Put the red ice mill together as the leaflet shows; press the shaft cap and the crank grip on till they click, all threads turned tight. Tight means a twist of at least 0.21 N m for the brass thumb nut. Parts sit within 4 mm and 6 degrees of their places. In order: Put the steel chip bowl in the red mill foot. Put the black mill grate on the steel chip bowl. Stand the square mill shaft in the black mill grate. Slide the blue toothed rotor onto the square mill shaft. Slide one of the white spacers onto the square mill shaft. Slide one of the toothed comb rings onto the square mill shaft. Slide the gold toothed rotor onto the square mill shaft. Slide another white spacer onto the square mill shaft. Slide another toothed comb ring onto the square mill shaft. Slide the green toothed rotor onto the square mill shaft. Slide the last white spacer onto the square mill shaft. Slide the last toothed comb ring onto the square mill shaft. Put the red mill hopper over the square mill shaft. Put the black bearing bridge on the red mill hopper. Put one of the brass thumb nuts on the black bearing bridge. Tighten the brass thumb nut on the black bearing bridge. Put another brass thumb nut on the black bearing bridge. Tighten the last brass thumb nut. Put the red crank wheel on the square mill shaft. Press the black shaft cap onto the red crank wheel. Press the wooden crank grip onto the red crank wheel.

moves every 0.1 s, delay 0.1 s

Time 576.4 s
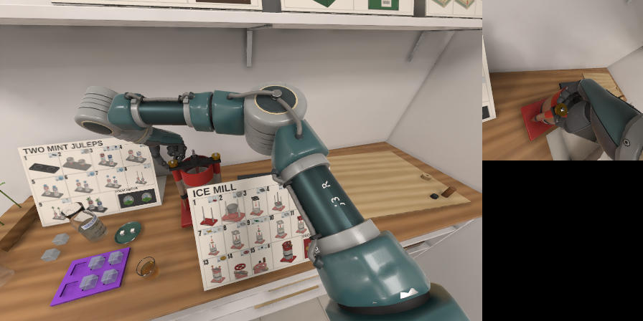C538 R441575351500600501549499587026t514526624i524565625m507568625r490542556l478542551e509527316 E486537

R501499498500441500500t500495500i499507500m500503500r500499504l500499503
R500499498500441501500t501497500i500505500l501497504e553511510
R499499498500442501500i500501500r500499506l501499506
R500499497500444501500t501501500l500499503
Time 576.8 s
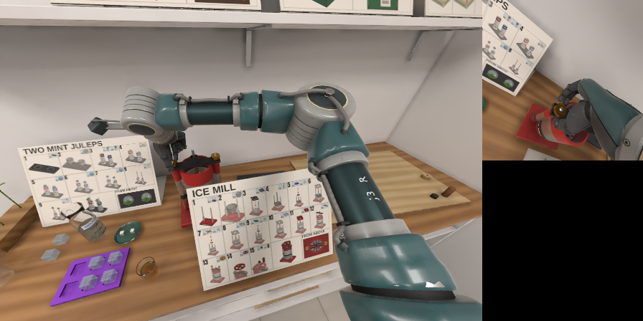C538 R441575350501600501469500595035t514522624i524572625m507572625r491541560l479539554e529527321 E486537

R500499498500445501500r500500504l500500502
R500499499500447501500r500500502l500500502e520526506
R500499499500448501500
R500499499500449501500r499500502
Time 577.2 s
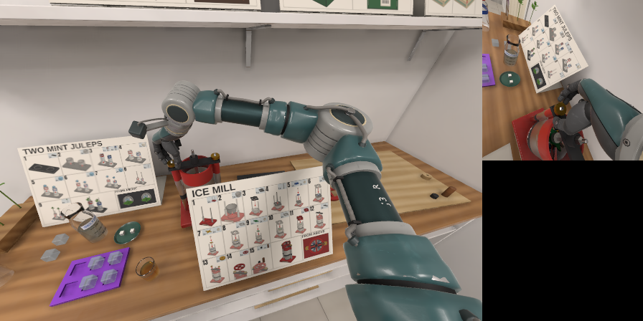C538 R441575350501600501412501548034t515522624i524571625m507572625r491540565l479539558e542537323 E486537

R500499499500449501500l500500501e486535506
R500499499500449501500
R500500499500446501500
R500500498500447500500t500503500i500496500m500496500e453503499
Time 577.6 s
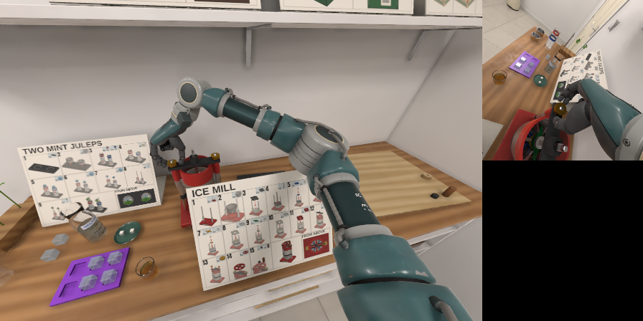C538 R442575350500600501402501478034t515522624i524571625m507572625r490540566l478539559e537548325 E486537

R499501498500460500500t500504500i500495500m500495500
R499500498500476500500t500504500i500495500m500495500
R501500498500490500500t500504500i500495500m500495500
Rt500504500i500495500m500495500
